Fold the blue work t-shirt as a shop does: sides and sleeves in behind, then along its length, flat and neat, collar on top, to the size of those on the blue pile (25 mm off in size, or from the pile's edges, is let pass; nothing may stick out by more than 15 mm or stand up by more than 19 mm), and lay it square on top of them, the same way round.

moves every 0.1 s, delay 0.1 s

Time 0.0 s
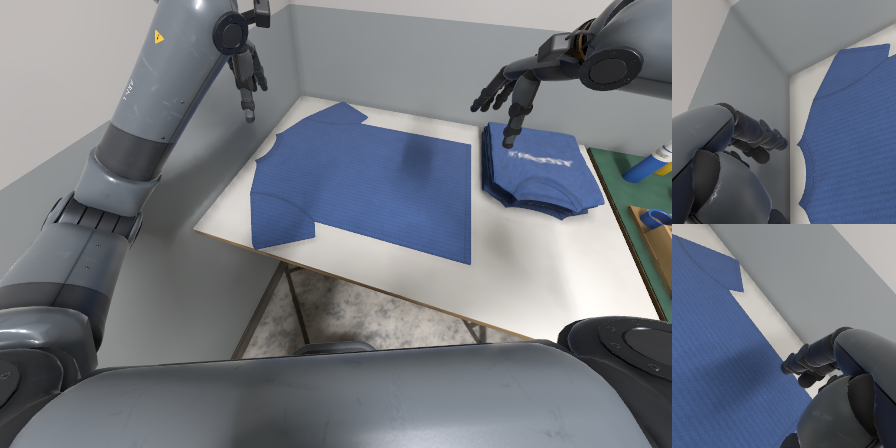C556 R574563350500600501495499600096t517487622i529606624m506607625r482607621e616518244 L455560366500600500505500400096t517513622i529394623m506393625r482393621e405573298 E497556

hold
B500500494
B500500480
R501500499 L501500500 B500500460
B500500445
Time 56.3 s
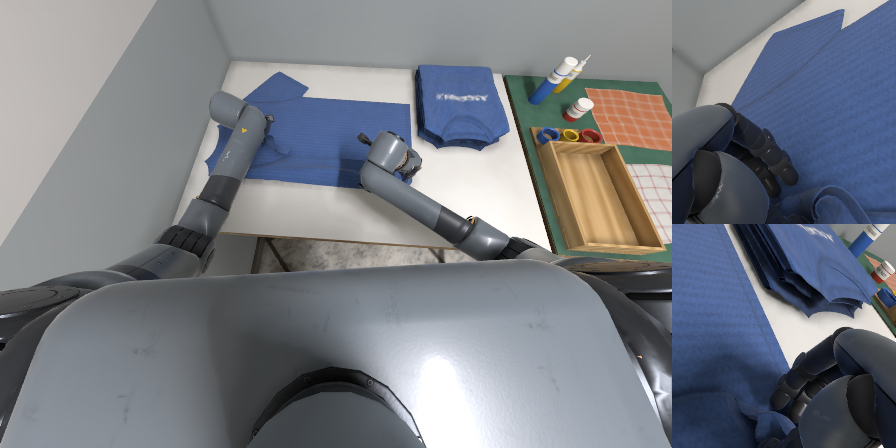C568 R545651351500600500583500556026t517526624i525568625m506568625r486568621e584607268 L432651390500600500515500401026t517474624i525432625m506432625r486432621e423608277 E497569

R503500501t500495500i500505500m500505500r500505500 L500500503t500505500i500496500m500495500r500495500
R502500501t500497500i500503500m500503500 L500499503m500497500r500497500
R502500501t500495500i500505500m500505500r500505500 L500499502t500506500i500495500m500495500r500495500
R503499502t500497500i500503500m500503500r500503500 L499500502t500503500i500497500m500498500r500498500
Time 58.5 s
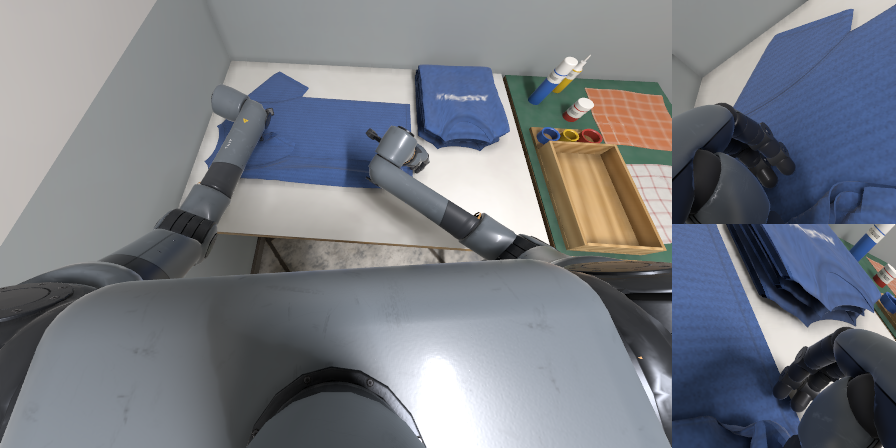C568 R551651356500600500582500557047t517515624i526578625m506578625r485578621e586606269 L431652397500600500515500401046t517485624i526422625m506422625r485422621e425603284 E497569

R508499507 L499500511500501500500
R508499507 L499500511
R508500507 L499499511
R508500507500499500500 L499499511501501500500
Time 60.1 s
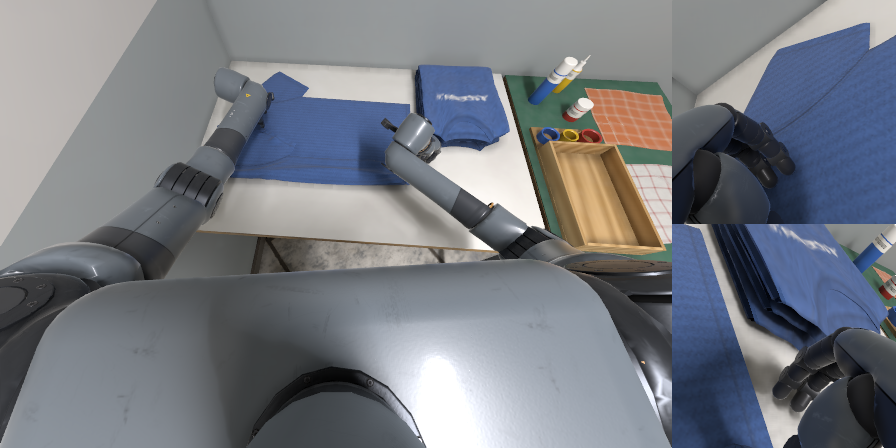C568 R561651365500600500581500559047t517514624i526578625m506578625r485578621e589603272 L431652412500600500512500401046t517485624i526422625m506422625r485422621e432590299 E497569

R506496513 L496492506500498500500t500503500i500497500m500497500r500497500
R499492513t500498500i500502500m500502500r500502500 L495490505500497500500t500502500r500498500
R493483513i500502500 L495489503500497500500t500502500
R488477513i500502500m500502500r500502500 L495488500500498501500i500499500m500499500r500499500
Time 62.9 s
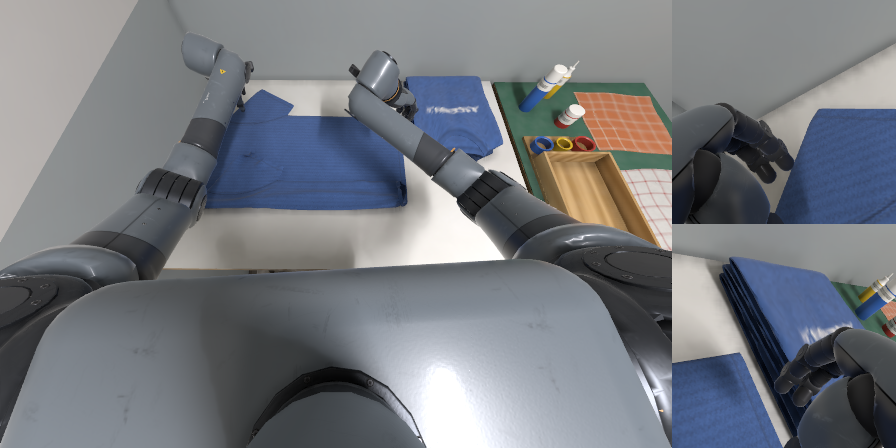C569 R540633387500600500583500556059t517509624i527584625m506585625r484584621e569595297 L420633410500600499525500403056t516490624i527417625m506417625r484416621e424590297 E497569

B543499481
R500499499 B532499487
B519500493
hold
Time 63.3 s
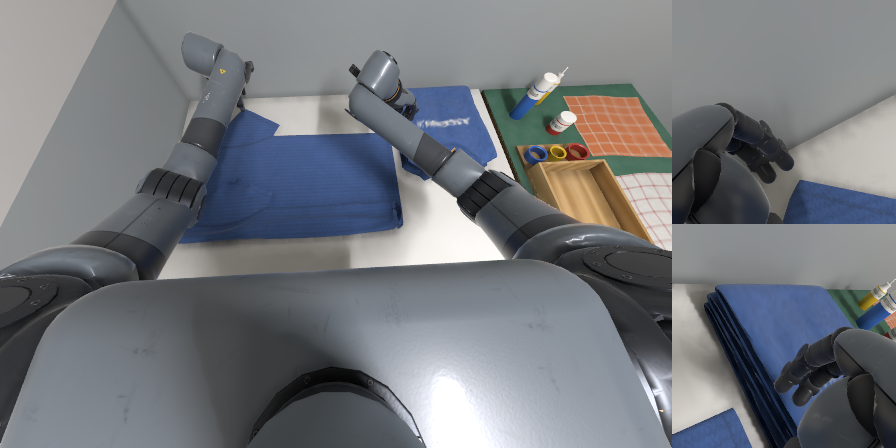C569 R540633387500600500583500556059t517509624i527584625m506585625r484584621e569595296 L420633410500600499525499403056t516490624i527417625m506417625r484416621e424590296 E497569

hold
hold
hold
hold
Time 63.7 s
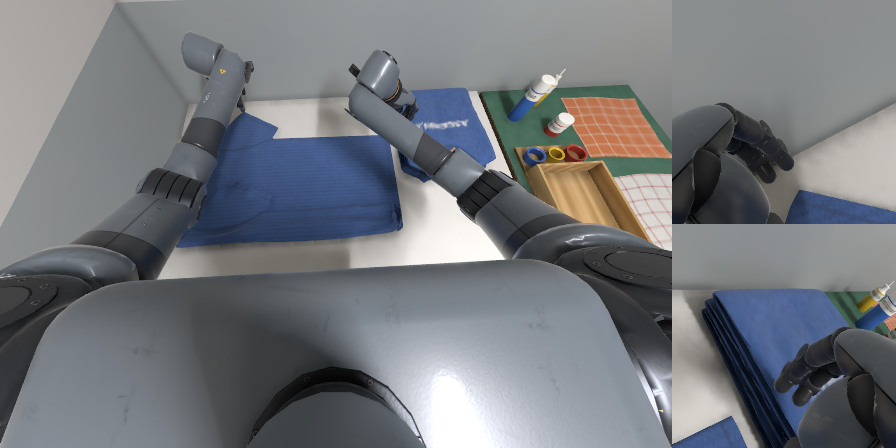C568 R540632388500600500583500556059t517509624i527584625m506585625r484584621e569595298 L420632411500600500525500403056t516490624i527417625m506417625r484416621e424590298 E497569

hold
hold
hold
R496500500500502500500 L499503499
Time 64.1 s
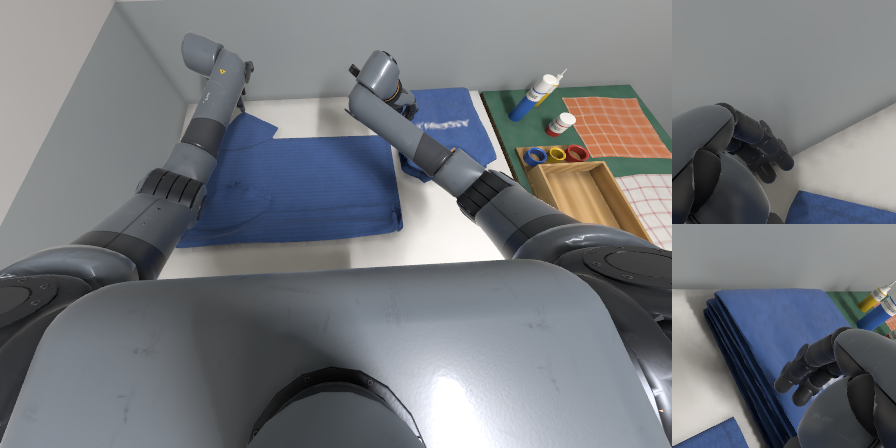C569 R540633387500600500583500556059t517509624i527584625m506585625r484584621e569595297 L420633410500600499525500403056t516490624i527417625m506417625r484416621e424590297 E497569

R491503502500505500500 L498508501
R488506502500507499500 L497512501
R487507502501508499500 L496513501501500500500
R489508501501508499500 L495515500
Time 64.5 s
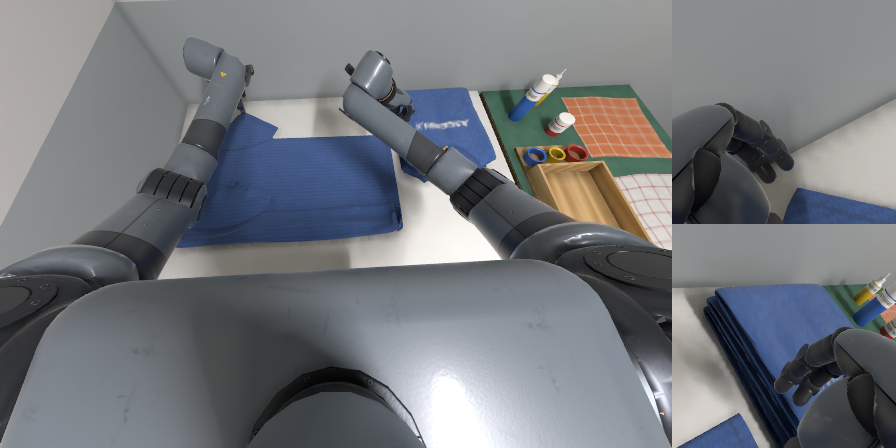C568 R537634388500600500586500551059t517509624i527584625m506585625r484584621e565595299 L419635410500600499525500403056t516490624i527417625m506417625r484416621e424590297 E497569

R492511501501508499500 L495515500
R495514502500506500500 L496515501
R498516502500504500500 L496516502
R499518501 L496515501501500500500
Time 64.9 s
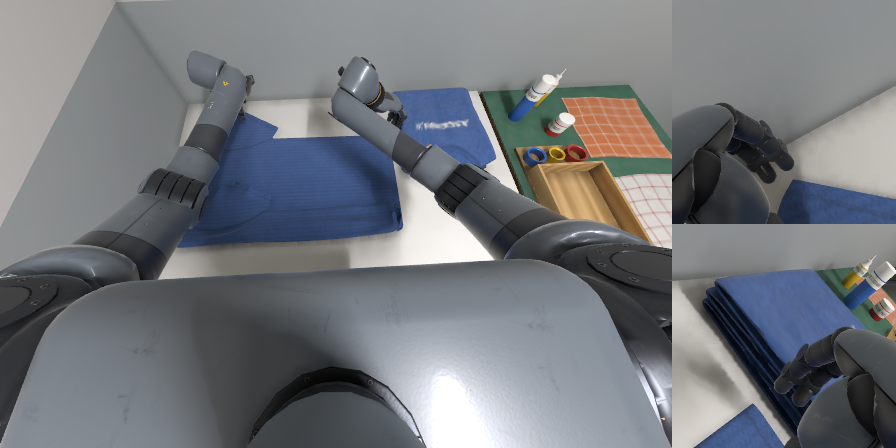C568 R533639389501600501591498541059t517509624i527584625m506585625r484584621e558594301 L417642411500600500525500403056t516490624i527417625m506417625r484416621e425590298 E497569

R499519500500501500500 L496513500
R499517499500501500500 L496511500
R500514500 L497509500
R501509500
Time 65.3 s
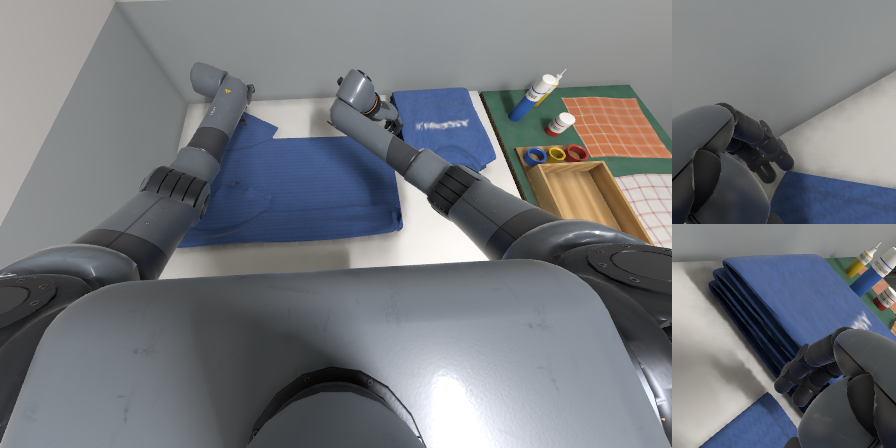C568 R533647389502600500592498539059t517509624i527584625m506585625r484584621e555595300 L415648411500600501525501403056t516490624i527417625m506417625r484416621e426590298 E497569

L500502500
hold
hold
R500500500500501500500
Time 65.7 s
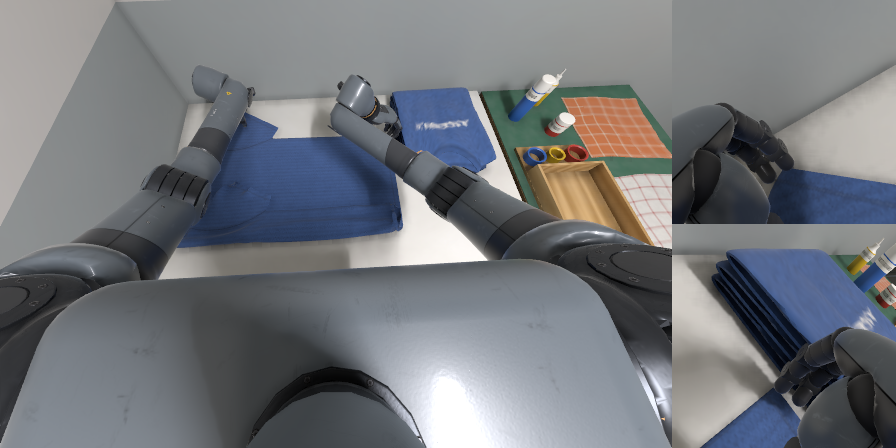C568 R533649389502600501592498539059t517509624i527584625m506585625r484584621e554595300 L415649411500600501525501403056t516490624i527417625m506417625r484416621e426590298 E497569

hold
R500501500 L499501500
R500503500 L499504501
R501507500 L499506501
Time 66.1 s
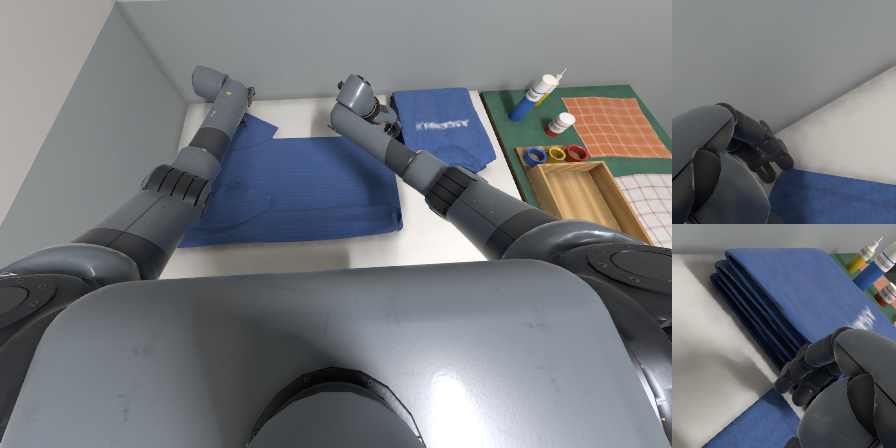C568 R533649389502600500593498538059t517509624i527584625m506585625r484584621e554595300 L415650411500600501525501403056t516490624i527417625m506417625r484416621e426590298 E497569

R501509501 L499508501
R502509501 L499509501
R501507501 L499508501
R501505500 L499505501
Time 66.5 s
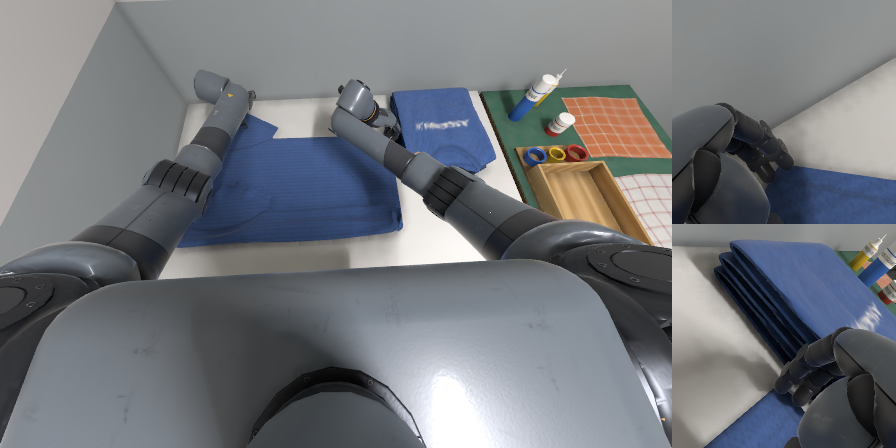C568 R533653389502600500593498538059t517509624i527584625m506585625r484584621e553595300 L414653412500600501525501403056t516490624i527417625m506417625r484416621e428588300 E497569

hold
hold
R500502500t500502500i500499500m500498500r500499500 L501501499r500502500
R499502500t500506500i500497500r501495500 L501502498t501494500i500503500m500502500r501506500
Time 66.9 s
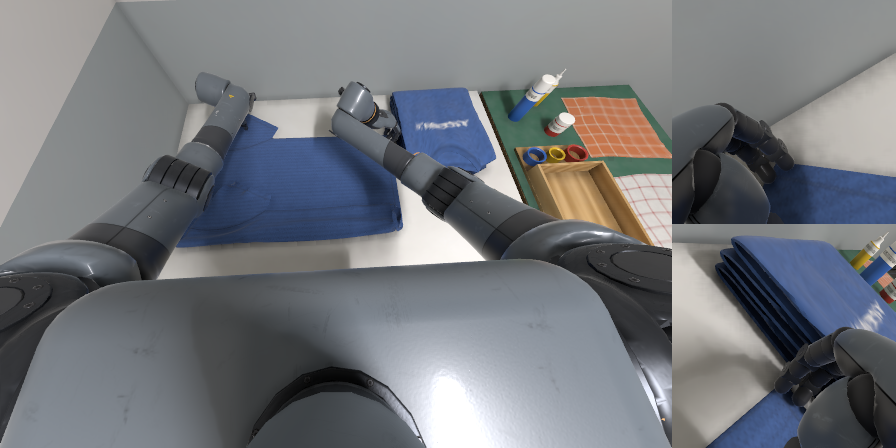C568 R533654390502600500593498538059t517509624i527584625m506585625r484584621e553595300 L414654412500600501525501403056t516490624i527417625m506417625r484416621e429587301 E497569

R498502499t501516498i499492499m500495499 L500502498t501486499i499507499m500504499
R498502499t502526496i499486498m500492498r500495500 L500501498t502476496i499513498m500507498
R498502499500500500500t502531493i499482497m500489498r500495500 L501501498t502470493i499517497m500511498r500504500
Rt501521495m500490499r501493500 Lt501479495m500510499r501506500
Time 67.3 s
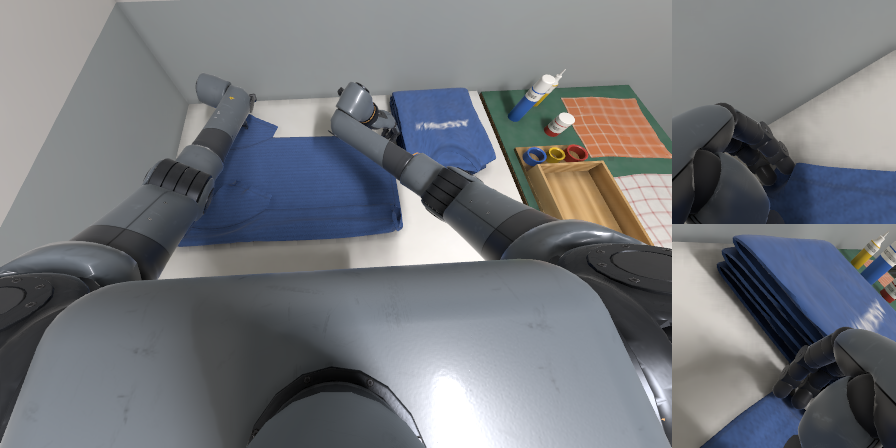C568 R533654389501600500593499538040t517521623i526576624m506580624r485579621e552595300 L414654412500600501525501403040t517478623i526424624m506420624r485422621e428588300 E497569

R498501499t500507499i500494500m500493500r501491500 L500501498t500494499i500506500m500507500r501508500
R498500499t500497502m500495501r501491500 L500500498t500504502m500504501r501508500
R498500499t499492503i500503501m500499501r500496500 L500500498t499509503i500498501m500501501r500503500
R498501499t499487503i501506501m500502501r500501500 L501500498t499513503i500495501m500498501r500499500
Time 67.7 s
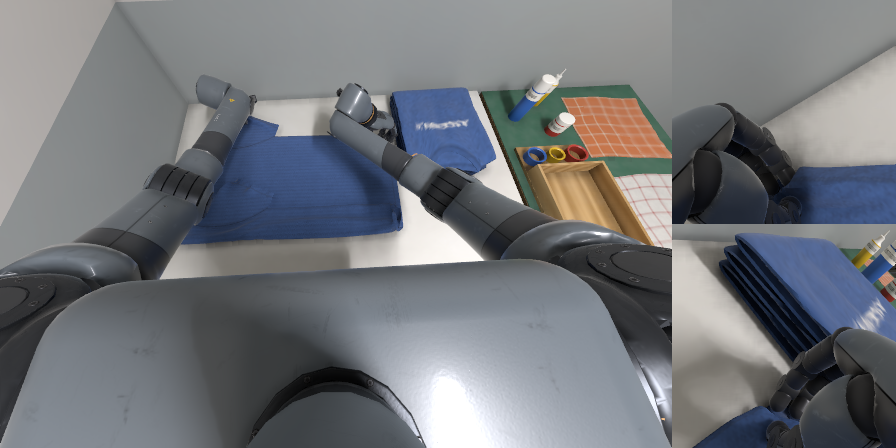C568 R532654389501600501593498538012t518539619i525565623m506570623r485570621e552596300 L414655411500600501525501403012t518461619i525435623m506430623r485430621e427590299 E497569

R498501499t499484504i501508502m500504501r500505500 L501500498t499515504i501492502m500496501r500496500
R498501499i500505502m500502501r500503500 L500501498i500495502m500498501r500498500
R498501499t499490502i500502501 L500501498t500506501i500496501
R498502499t500496501i500498500m500498501r500498500 L501501498t500501500i500500501m500502500r500502500
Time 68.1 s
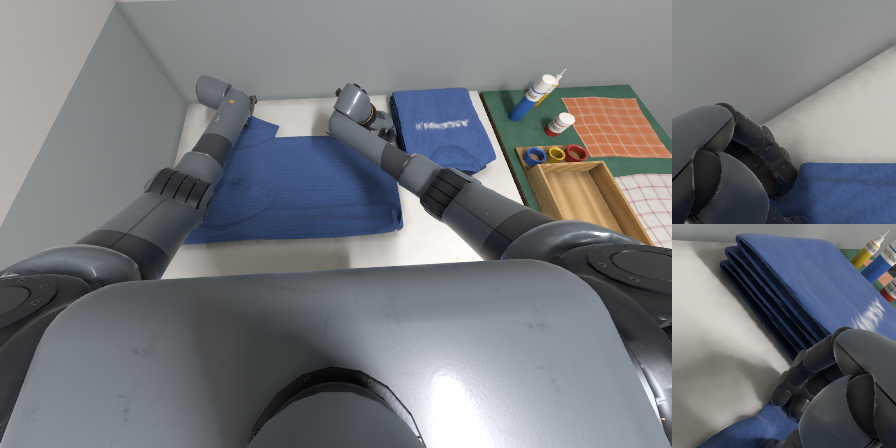C568 R531654389502600501593498538030t517526623i526572625m506572624r485572621e552596300 L415654410500600501525501403031t517476624i526429625m506428624r485428621e427591298 E497569

R497502500t500498500m500498500 Li500501500
R497502499t500502500i500497500m500497500 L500502499t500498500i500504500m500503500r500503500
Rt500504499m500499499r501494500 L500502498t500495500i500505499m500501500r501506500
R499502499t501511498i500494499m500497499 L500502497t501487497i499508498m500503499
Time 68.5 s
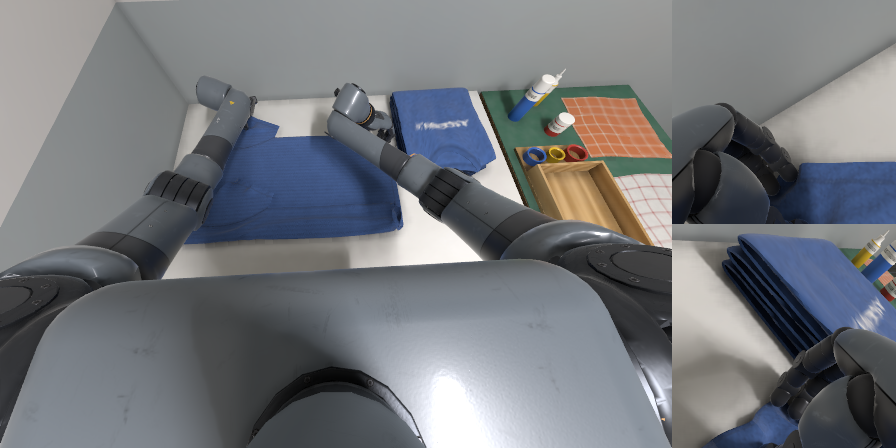C568 R530654388501600501593499538030t517524624i526570625m506570625r485570621e551596300 L415654409500600501525502403030t517476624i526429625m506430625r485430621e426592297 E497569

R498502499t502520495i499489497m500495498r500495500 Lt502479494i499513496m500506498r500505500
R498502499t503527491i499485495m500492498r500497500 L500501498t502475491i499515495m500508497
Rt502524490i499486495m500492497r500497500 L501501498t502481493m500507498r500502500
R499501499t501514494i499491497m500494498r500497500 Lt501489496i499507498m500505499r500503500
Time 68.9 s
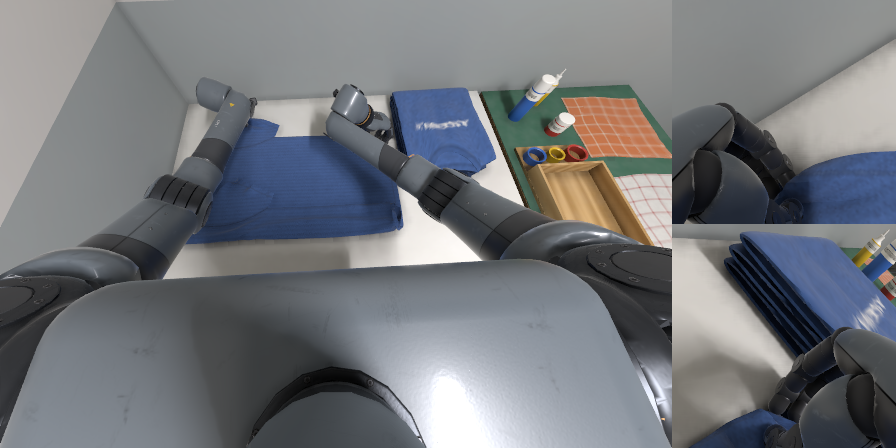C568 R529654388501600501593499538005t518541620i525560622m506565623r486565621e551596300 L415655408500600501525501403003t518458619i525441622m506436623r486436621e426593296 E497569

R499500499t501507498i499493498m500496500r500497500 L501500499t501493498i500506499m500502500
Rt501502500i500494499m500498501r500497500 Lt501496499i500505499r500503500
Rt500499502i500496500r500497500 L500500500t500500501i500504500m500501501r500503500
Rt500497502i500497500r500496500 Lt500503501i500502500m500500501r500503500
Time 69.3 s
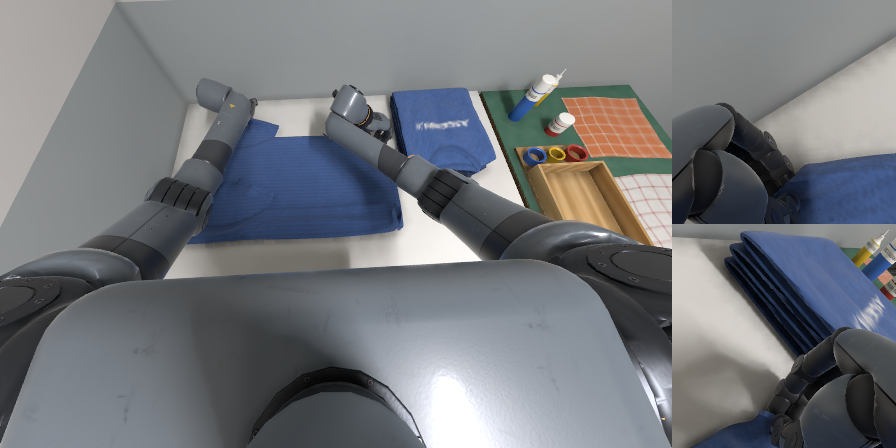C568 R529654388501600501593498538000t518545619i525560623m506561623r486561621e550596300 L415655408500600501525501403000t518457619i525441623m506439622r486439621e425594295 E497569

Rt500495502i500499500 Lt500504502i500501500r500503500
Rt500495502m500500501r500497500 Lt500504502i500500501m500500501
Rt499494502i500501501 Lt500505502i500499501m500499501
Rt499495502i500502501 Lr500501500
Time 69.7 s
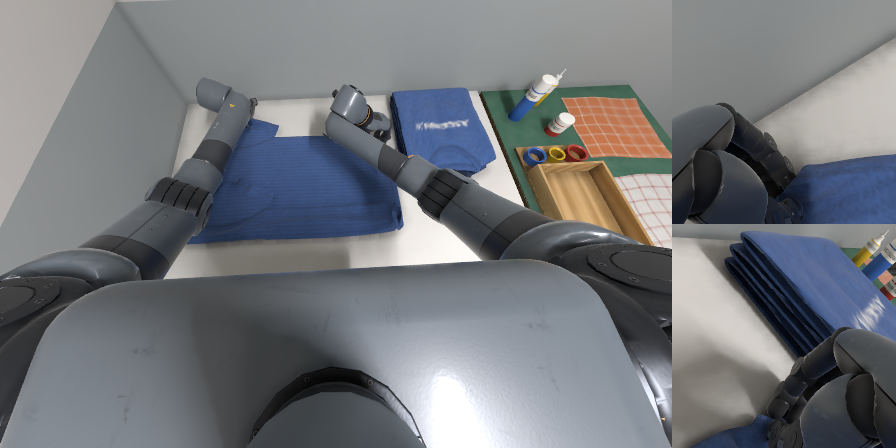C568 R529654388501600501593498538002t518541621i525558623m506561623r486558621e551596300 L415655408500600501525501403004t518461621i525441623m506439623r486442621e426594295 E497569

Rt499495502 Lr500502500
Rr500499500 Lt499502501
Lt499502501
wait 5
R500503500 L500502500
Ri500499501m500499501r500503500 L500503500t500500501i500500501m500502501r500497500
R500503500t500501500i500499500m500500501r500501500 Lt500498499m500500501r500499500
